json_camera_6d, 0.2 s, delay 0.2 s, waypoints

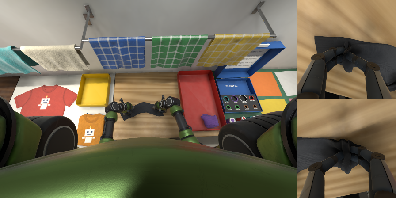R 91 93 972, 1 37 93, 98 19 -9, 11, tips 0 -13 140, 12 15 143, -12 15 143. L -155 102 960, 5 34 94, 87 -48 13, 1, tips 0 6 142, 12 -13 145, -12 -11 145. Base. Head 0 69. Camera 956, 0 -36 -93
{"right": {"position": [0.091, 0.093, 0.972], "rotation": [0.205, -0.910, 0.360, 0.979, 0.185, -0.090], "gripper": 0.011, "thumb": [0.000, -0.013, 0.140], "index": [0.012, 0.015, 0.143], "middle": [-0.012, 0.015, 0.143]}, "left": {"position": [-0.155, 0.102, 0.960], "rotation": [-0.499, -0.807, 0.316, 0.866, -0.483, 0.132], "gripper": 0.001, "thumb": [0.000, 0.006, 0.142], "index": [0.012, -0.013, 0.145], "middle": [-0.012, -0.011, 0.145]}, "base": [0.000, 0.000, 0.000], "head": [0.001, 1.199]}

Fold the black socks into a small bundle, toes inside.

{"right": {"position": [0.087, 0.093, 0.974], "rotation": [0.218, -0.910, 0.353, 0.976, 0.198, -0.090], "gripper": 0.022, "thumb": [0.000, -0.021, 0.145], "index": [0.012, 0.020, 0.146], "middle": [-0.012, 0.020, 0.146]}, "left": {"position": [-0.155, 0.102, 0.960], "rotation": [-0.501, -0.807, 0.313, 0.864, -0.486, 0.129], "gripper": 0.000, "thumb": [0.000, -0.005, 0.137], "index": [0.012, -0.002, 0.141], "middle": [-0.012, -0.001, 0.141]}, "base": [0.000, 0.000, 0.000], "head": [0.002, 1.197]}
